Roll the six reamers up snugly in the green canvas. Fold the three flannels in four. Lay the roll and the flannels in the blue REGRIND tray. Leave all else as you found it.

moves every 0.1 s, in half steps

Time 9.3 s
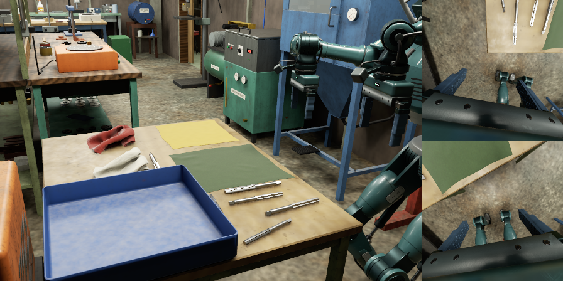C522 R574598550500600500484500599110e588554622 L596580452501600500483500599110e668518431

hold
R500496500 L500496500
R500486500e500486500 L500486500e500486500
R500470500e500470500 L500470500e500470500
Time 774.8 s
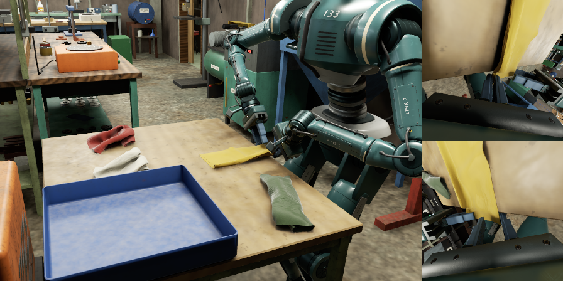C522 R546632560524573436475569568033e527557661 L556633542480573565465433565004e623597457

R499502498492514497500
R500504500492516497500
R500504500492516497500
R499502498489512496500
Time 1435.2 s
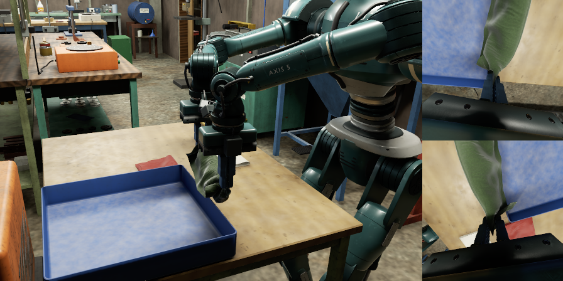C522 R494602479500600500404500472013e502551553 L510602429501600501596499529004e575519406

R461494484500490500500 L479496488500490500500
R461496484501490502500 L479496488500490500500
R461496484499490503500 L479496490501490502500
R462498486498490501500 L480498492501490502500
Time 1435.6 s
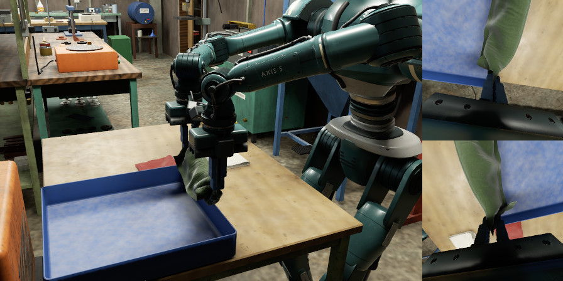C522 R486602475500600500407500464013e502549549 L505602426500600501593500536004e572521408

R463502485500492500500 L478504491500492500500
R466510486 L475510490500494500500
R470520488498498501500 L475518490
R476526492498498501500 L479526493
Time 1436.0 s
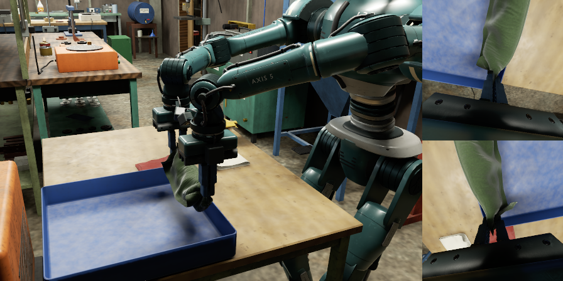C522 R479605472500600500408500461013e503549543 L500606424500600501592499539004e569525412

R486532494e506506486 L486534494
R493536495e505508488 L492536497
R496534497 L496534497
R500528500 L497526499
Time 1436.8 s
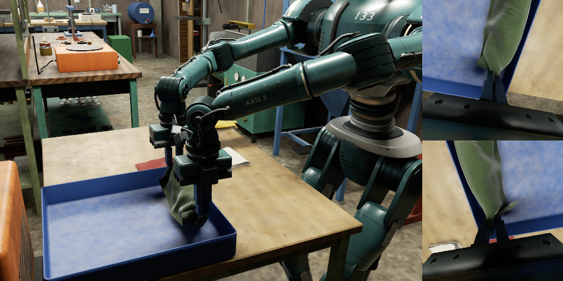C522 R477615472500600500408500461013e505552540 L498616423500600500592500539004e566533415

hold
hold
hold
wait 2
R501494502
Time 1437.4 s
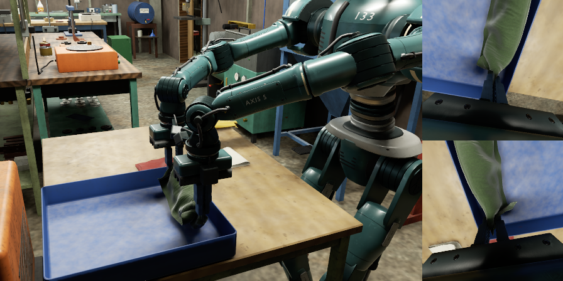C522 R477615472500600500408500461013e505552540 L498616423500600500592500539004e566533415

hold
hold
hold
hold
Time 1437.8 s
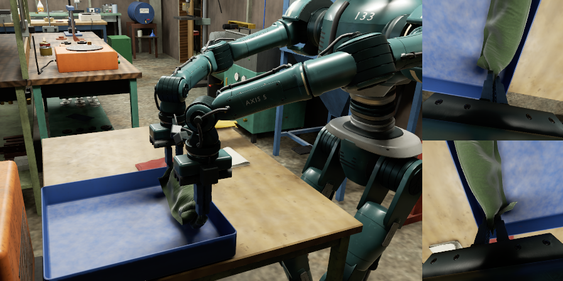C522 R477615472500600500408500461013e505552541 L498616423500600500592500539004e566532415

hold
hold
hold
hold
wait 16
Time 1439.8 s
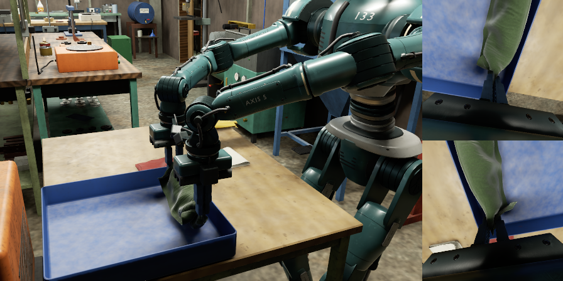C522 R477615472500600500408500461013e505552541 L498616423500600500592500539004e566532415

hold
hold
hold
hold
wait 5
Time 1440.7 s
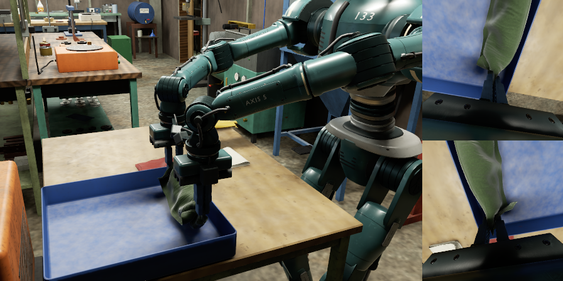C522 R477615472500600500408500461013e505552541 L498616423500600500592500539004e566533415

hold
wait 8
R502498499 L503498501
R503502501 L503502501
R503504501 L503504501
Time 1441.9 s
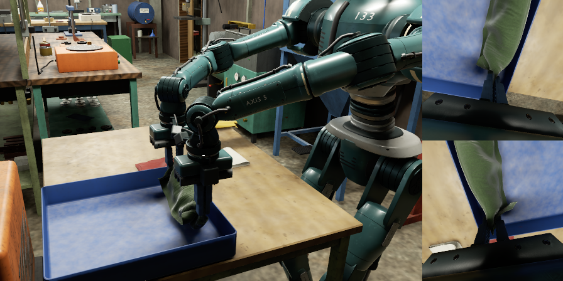C522 R477615472500600500408500461013e505553541 L498616423500600500592500539004e566533415

R504506503 L504506503500498500500
R505508502 L504508503
R505510502501500502500 L505508502e498498501
R504508500 L505508502
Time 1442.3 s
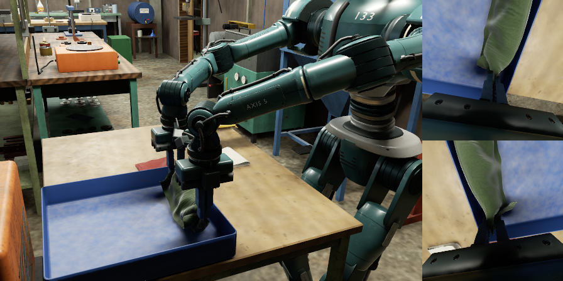C522 R478617472500600500408500461013e506554541 L499618424500600500592500540004e566533415

R504508500 L504508503
R503508501 L503510501
R500510500 L500510500
R497508499 L497510499
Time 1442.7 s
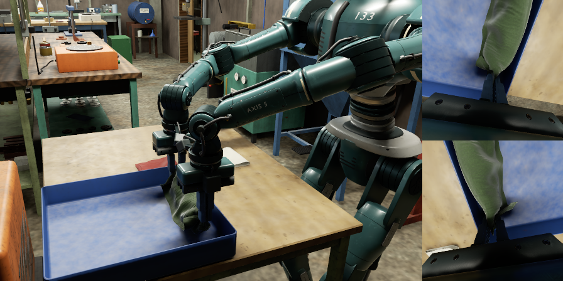C522 R478620472499600500408499461013e506555541 L499620424500600500592500540004e566534415

R495508498 L496510500
R492508497499498503500 L495510498501500502500
R492508497 L492508497499500503500
R491506496499500503500 L491506496497500504500
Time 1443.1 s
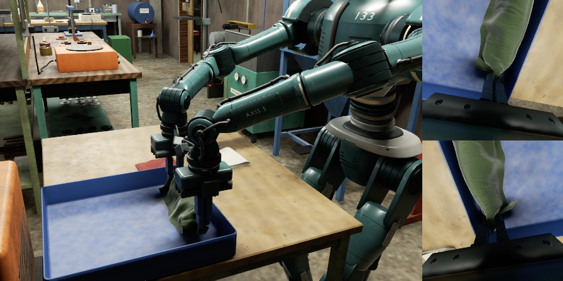C522 R477621472498600500408498460013e507555540 L498622424499600501592500540004e566536416

R492504497499502503500 L492504497
R494504496500500504500 L494504496499500503500
R495502498499500503500 L495502498
hold
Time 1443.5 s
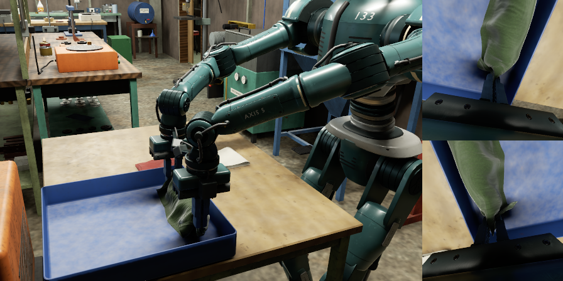C522 R476623471496600499408496460013e507556539 L496623423498600499592503540004e565537417

hold
R500500500 L500500500
hold
hold
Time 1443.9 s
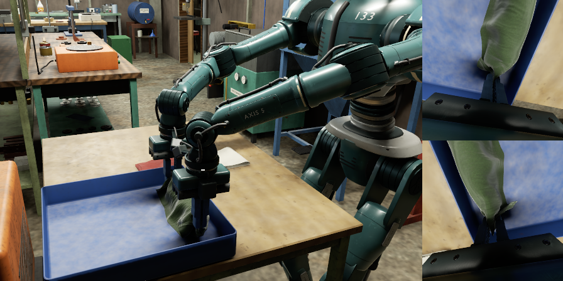C522 R476623471496600499408496461013e507556539 L496624423497600499592503540004e565537417

hold
hold
hold
hold
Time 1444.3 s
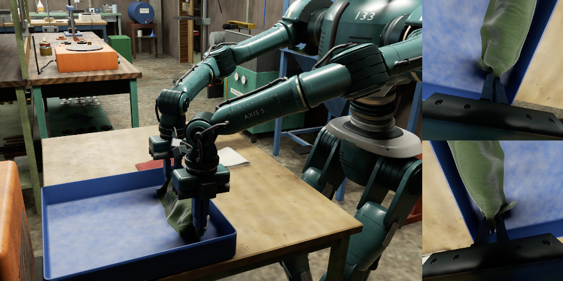C522 R476623471496600499408496461013e507556539 L496624423497600499592503540004e565537417

hold
hold
hold
hold
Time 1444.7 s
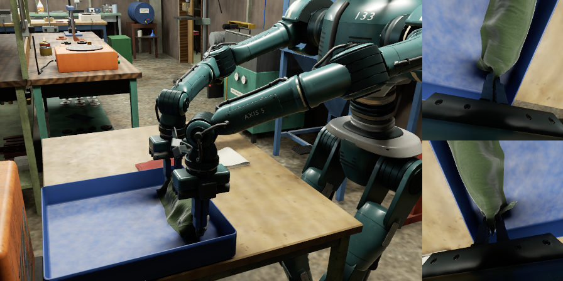C522 R476623471496600499408496461013e507556539 L496624423497600499592503540004e565537417

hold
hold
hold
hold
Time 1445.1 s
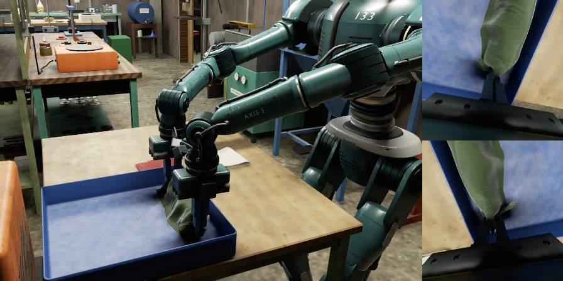C522 R476623471496600499408496461013e507556539 L496624423497600499592503540004e565537417

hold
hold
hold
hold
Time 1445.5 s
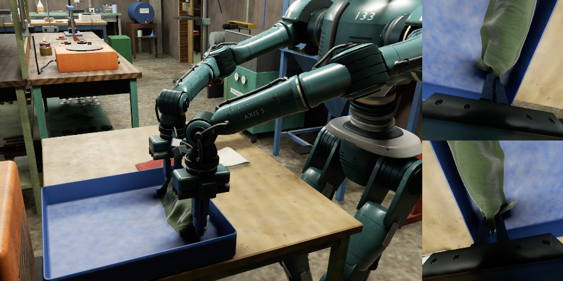C522 R476623471496600499408496461013e507556539 L496624423497600499592503540004e565537417

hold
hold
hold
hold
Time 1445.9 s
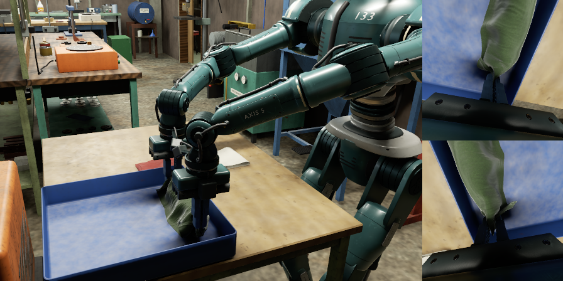C522 R476623471496600499408496461013e507556539 L496624423497600499592503540004e565537417

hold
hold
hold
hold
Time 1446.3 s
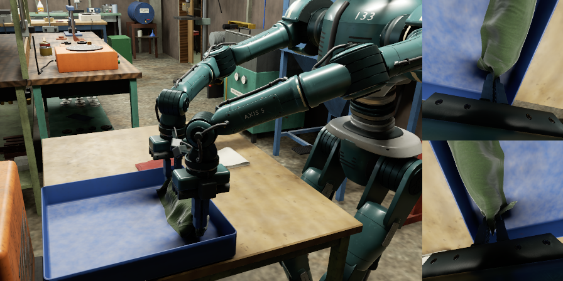C522 R476623471496600499408496461013e507556539 L496624423497600499592503540004e565537417

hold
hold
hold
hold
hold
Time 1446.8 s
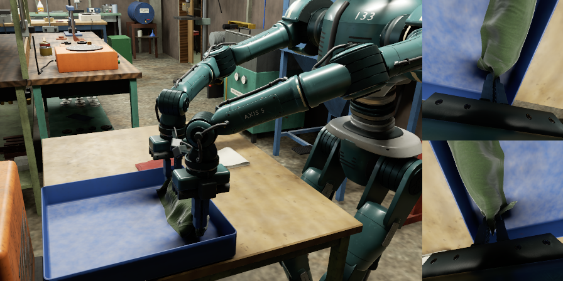C522 R476623471496600499408496461013e507556539 L496624423497600499592503540004e565537417

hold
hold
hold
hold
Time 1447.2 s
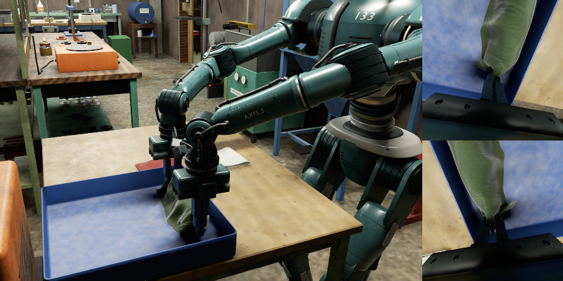C522 R476623471496600499408496461013e507556539 L496624423497600499592503540004e565537417

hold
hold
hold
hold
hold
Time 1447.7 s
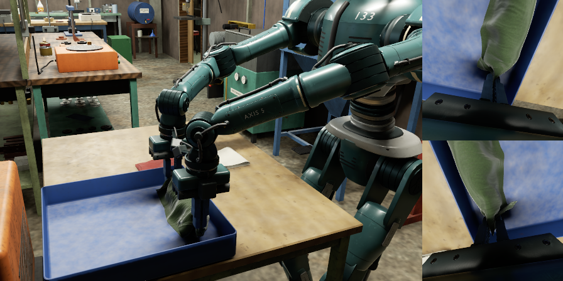C522 R476623471496600499408496461013e507556539 L496624423497600499592503540004e565537417

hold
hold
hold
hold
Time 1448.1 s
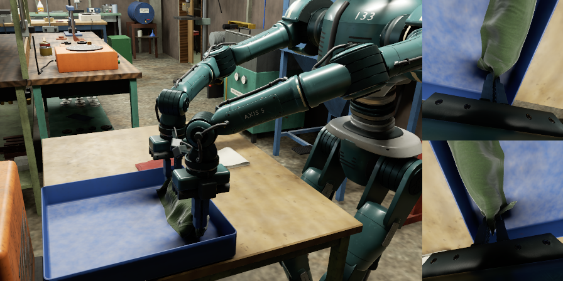C522 R476623471496600499408496461013e507556539 L496624423497600499592503540004e565537417

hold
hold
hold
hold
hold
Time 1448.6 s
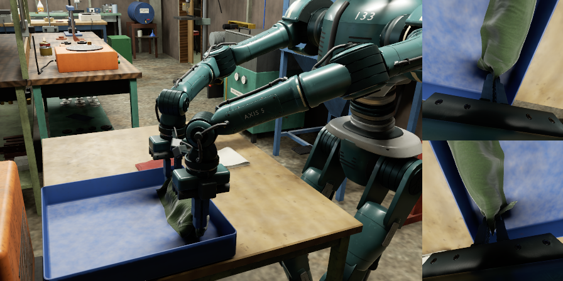C522 R476623471496600499408496461013e507556539 L496624423497600499592503540004e565537417

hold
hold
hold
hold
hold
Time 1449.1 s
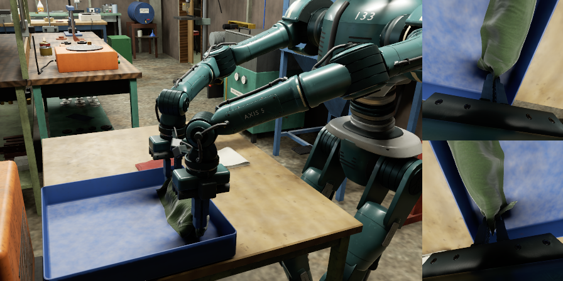C522 R476623471496600499408496461013e507556539 L496624423497600499592503540004e565537417

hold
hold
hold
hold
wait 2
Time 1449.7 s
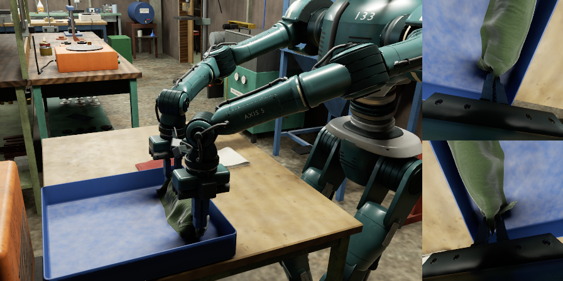C522 R476623471496600499408496461013e507556539 L496624423497600499592503540004e565537417

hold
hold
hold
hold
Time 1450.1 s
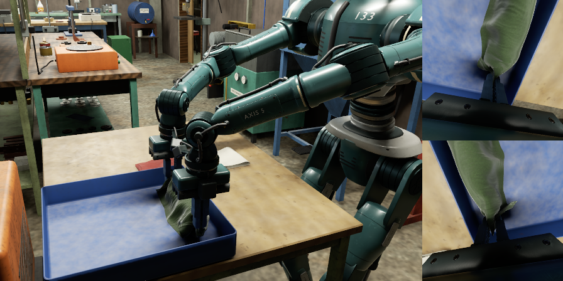C522 R476623471496600499408496461013e507556539 L496624423497600499592503540004e565537417

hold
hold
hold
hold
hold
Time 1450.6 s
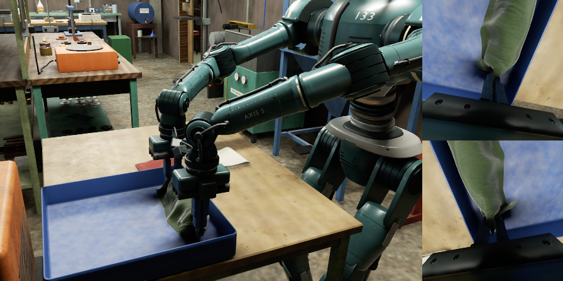C522 R476623471496600499408496461013e507556539 L496624423497600499592503540004e565537417

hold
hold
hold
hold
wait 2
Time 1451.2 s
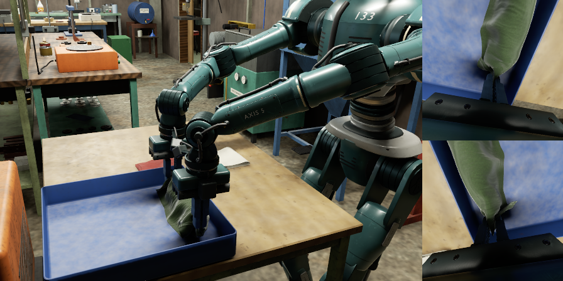C522 R476623471496600499408496461013e507556539 L496624423497600499592503540004e565537417

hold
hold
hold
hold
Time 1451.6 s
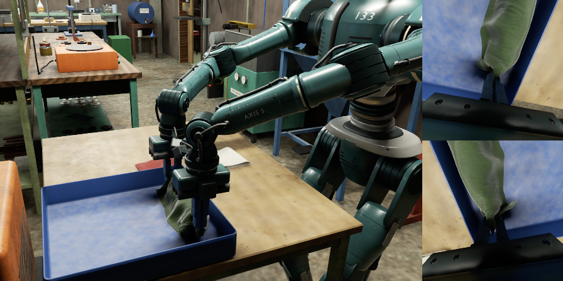C522 R476623471496600499408496461013e507556539 L496624423497600499592503540004e565537417

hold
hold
R498500501 L497500499
R496502500499500503500 L497502499499500503500
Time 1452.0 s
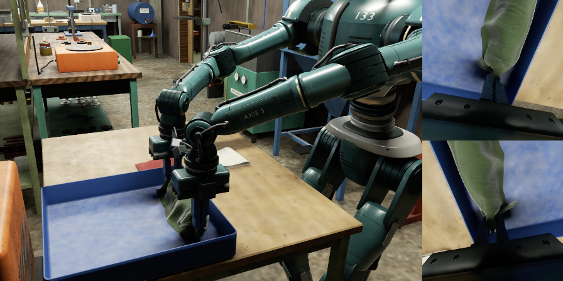C522 R475623471496600499408496461013e507556539 L496624423497600499592503540004e565537417

R495502498 L495502498
R493504499499500503500 L494502496499498503500
R493504499499500503500 L494504496499500503500
R491504500500500504500 L493504495497500504500
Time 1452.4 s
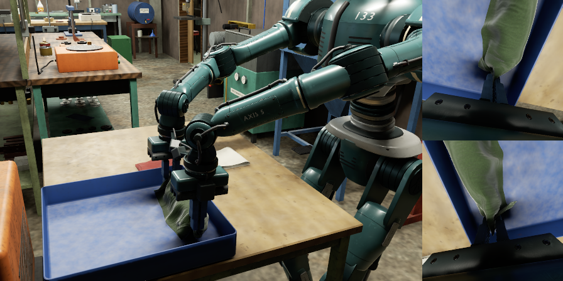C522 R474623471495600498408494461013e507556539 L495624422495600498592505540004e565538417

R491504500 L493504495
R492504497499500503500 L492504497499500503500
R492506497499500503500 L492504497500500504500
R493506499499500503500 L494506496
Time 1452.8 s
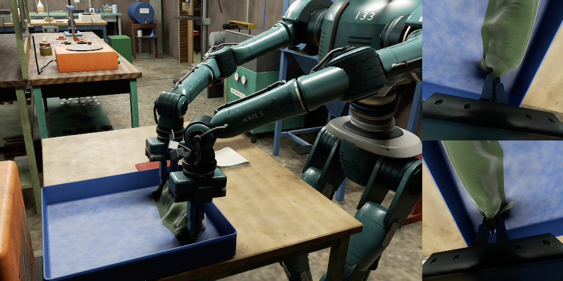C522 R472624470492600498408492461013e508556538 L493625421493600497591507540004e565539418

R493506499499500503500 L493506495499500503500
R493508499497500504500 L494506496497500504500
R492510497 L494506496
R495510498499500503500 L494506496499500503500
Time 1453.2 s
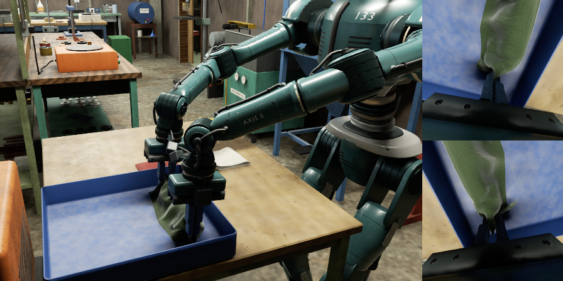C522 R471625470491599496408490461013e508557538 L492626420491600496591510540004e564540418

R504498500500500500500 L501498502500500500500
hold
hold
R500500500
hold
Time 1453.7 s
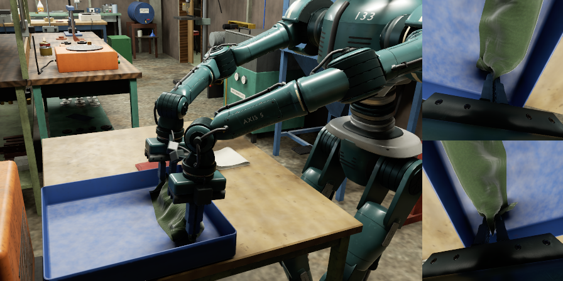C522 R471625470491599497408490461013e507557539 L492626421491600496591510540004e565539418

hold
R500502500501500502525 L500502500500500500526
R500504500
hold
hold
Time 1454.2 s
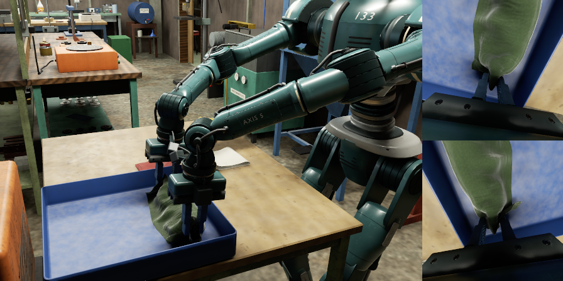C522 R471625470490599497408489461033e508557539 L492626421491600496591509540025e564540418

hold
hold
hold
hold
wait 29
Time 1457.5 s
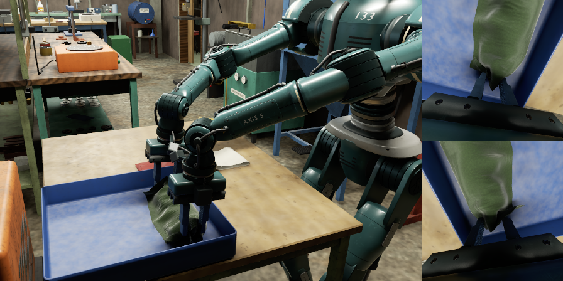C522 R471625470490599497408489461038e508557539 L492626421491600496591509540030e565540418

hold
hold
hold
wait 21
R500502500
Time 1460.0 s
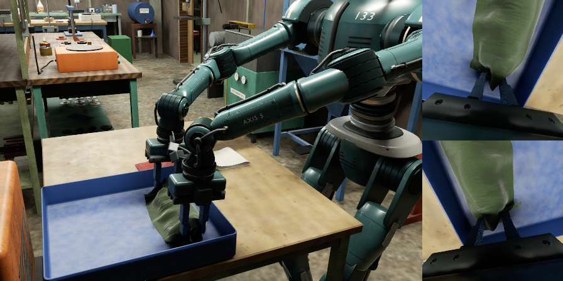C522 R471625470490599497408489461038e508557539 L492626421491600496591509540030e565540418

hold
hold
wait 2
R500498500 L500498500
R500496500 L500496500
